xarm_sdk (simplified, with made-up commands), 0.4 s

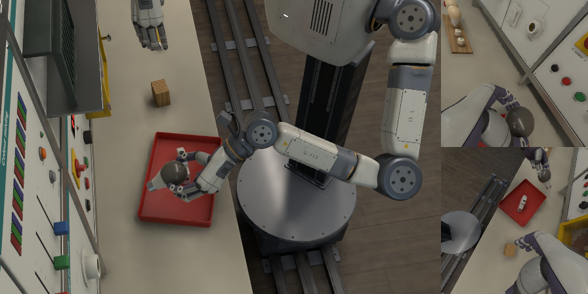R 291 -326 249, -43 -19 -88, 67 59 -45, 96, tips 15 -12 123, 21 106 124, 4 106 125, -13 107 122, -28 104 102. L 577 -39 159, 27 -82 -50, -85 -45 28, 50, tips 13 -10 124, 24 -75 125, 6 -74 125, -11 -43 56, -22 -42 51. Base. Camera 1072 468 1225, -47 -36 -81, -61 79 0
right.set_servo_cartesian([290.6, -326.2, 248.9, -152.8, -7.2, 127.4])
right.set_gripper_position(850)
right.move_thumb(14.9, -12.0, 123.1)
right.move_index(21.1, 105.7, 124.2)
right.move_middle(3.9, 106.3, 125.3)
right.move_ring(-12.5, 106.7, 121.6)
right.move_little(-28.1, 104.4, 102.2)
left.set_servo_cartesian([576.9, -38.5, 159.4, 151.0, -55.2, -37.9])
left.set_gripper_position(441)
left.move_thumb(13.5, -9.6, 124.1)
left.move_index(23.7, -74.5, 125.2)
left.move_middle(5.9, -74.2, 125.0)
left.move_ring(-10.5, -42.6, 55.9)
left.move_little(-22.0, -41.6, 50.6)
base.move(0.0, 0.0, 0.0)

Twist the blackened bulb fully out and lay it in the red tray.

right.set_servo_cartesian([291.0, -326.4, 249.0, -152.8, -7.2, 127.4])
left.set_servo_cartesian([559.8, -64.1, 124.9, 179.1, -45.9, -76.4])
left.set_gripper_position(310)
left.move_thumb(15.4, -30.5, 122.1)
left.move_index(23.1, -64.1, 123.3)
left.move_middle(6.0, -65.1, 122.2)
left.move_ring(-10.8, -42.8, 55.6)
left.move_little(-21.5, -41.6, 50.5)
base.move(-0.1, -0.1, 0.0)
